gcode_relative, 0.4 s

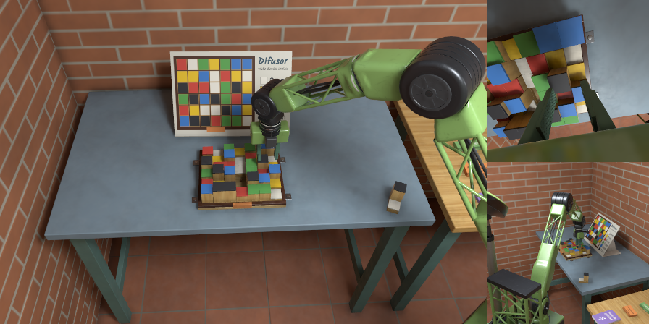R 876 201 94, 0 0 -100, -53 -85 0, 43. Base. Camera 222 805 1074, 52 -41 -75, -61 -80 1

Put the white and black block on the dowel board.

G91 G1 X-83.2 Y-69.4 Z12.3 A-0.2 B0.2 C16.1 S47.3
